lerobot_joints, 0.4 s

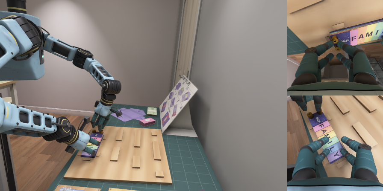R joints -60 64 -5 130 -1 -12 126, 277 -217 45, 57 45 -69, 58 -81 -5, 29, tips 19 -22 131, 19 23 131, -19 22 131, -19 -23 131. L joints 68 -13 -103 63 -95 88 -54, 340 -87 68, -23 20 -95, -67 -74 0, 7, tips 19 12 131, 19 -11 131, -19 -11 131, -19 11 131. Torso joints 783. Base. Camera 152 -887 481, 45 84 -29, 89 -45 7
{"right_j1.pos": -60.1, "right_j2.pos": 63.6, "right_j3.pos": -4.7, "right_j4.pos": 130.2, "right_j5.pos": -1.2, "right_j6.pos": -12.4, "right_j7.pos": 126.3, "right_grip.pos": 26, "right_thumb_x.pos": 18.6, "right_thumb_y.pos": -22.4, "right_thumb_z.pos": 130.7, "right_index_x.pos": 18.6, "right_index_y.pos": 22.5, "right_index_z.pos": 131.2, "right_middle_x.pos": -18.6, "right_middle_y.pos": 22.2, "right_middle_z.pos": 131.3, "right_ring_x.pos": -18.6, "right_ring_y.pos": -22.8, "right_ring_z.pos": 131.3, "left_j1.pos": 68.4, "left_j2.pos": -12.5, "left_j3.pos": -102.7, "left_j4.pos": 62.6, "left_j5.pos": -95.0, "left_j6.pos": 88.0, "left_j7.pos": -54.3, "left_grip.pos": 6, "left_thumb_x.pos": 18.5, "left_thumb_y.pos": 11.8, "left_thumb_z.pos": 130.8, "left_index_x.pos": 18.6, "left_index_y.pos": -11.2, "left_index_z.pos": 131.2, "left_middle_x.pos": -18.6, "left_middle_y.pos": -11.4, "left_middle_z.pos": 131.0, "left_ring_x.pos": -18.6, "left_ring_y.pos": 11.4, "left_ring_z.pos": 131.0, "t1.pos": 783.0, "forward.pos": 0.0, "left.pos": 0.0, "turn_left.pos": 0.0}

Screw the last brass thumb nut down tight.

{"right_j1.pos": -58.5, "right_j2.pos": 63.3, "right_j3.pos": -6.3, "right_j4.pos": 129.0, "right_j5.pos": -1.0, "right_j6.pos": -12.0, "right_j7.pos": 126.3, "right_grip.pos": 26, "right_thumb_x.pos": 18.6, "right_thumb_y.pos": -22.4, "right_thumb_z.pos": 130.7, "right_index_x.pos": 18.6, "right_index_y.pos": 22.6, "right_index_z.pos": 131.1, "right_middle_x.pos": -18.6, "right_middle_y.pos": 24.8, "right_middle_z.pos": 132.5, "right_ring_x.pos": -18.6, "right_ring_y.pos": -22.8, "right_ring_z.pos": 131.5, "left_j1.pos": 63.7, "left_j2.pos": -0.2, "left_j3.pos": -95.1, "left_j4.pos": 74.4, "left_j5.pos": -96.4, "left_j6.pos": 76.3, "left_j7.pos": 5.4, "left_grip.pos": 6, "left_thumb_x.pos": 18.3, "left_thumb_y.pos": 11.4, "left_thumb_z.pos": 131.1, "left_index_x.pos": 18.6, "left_index_y.pos": -11.3, "left_index_z.pos": 130.8, "left_middle_x.pos": -18.6, "left_middle_y.pos": -11.6, "left_middle_z.pos": 131.1, "left_ring_x.pos": -18.6, "left_ring_y.pos": 11.6, "left_ring_z.pos": 131.1, "t1.pos": 782.8, "forward.pos": -0.1, "left.pos": 0.1, "turn_left.pos": 0.0}
